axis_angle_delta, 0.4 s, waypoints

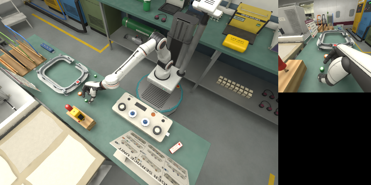R 759 -290 30, 63 -11 -77, -16 -99 1, 30, tips 21 31 177, 22 103 178, 9 62 105, -14 57 94, -31 55 84. Base. Camera 902 294 926, -41 -28 -87, -58 81 1

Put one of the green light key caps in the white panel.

position: 0.6 -0.1 -0.6; rotation: -0.47 -0.88 0.03 0.2; gripper: 1.2; thumb: 0.1 0.9 -0.2; index: 0.1 -1.0 -0.2; middle: -0.1 0.0 -0.2; ring: -0.1 0.0 -0.2; little: 0.1 0.1 -0.1
base: 0.0 0.0 0.0
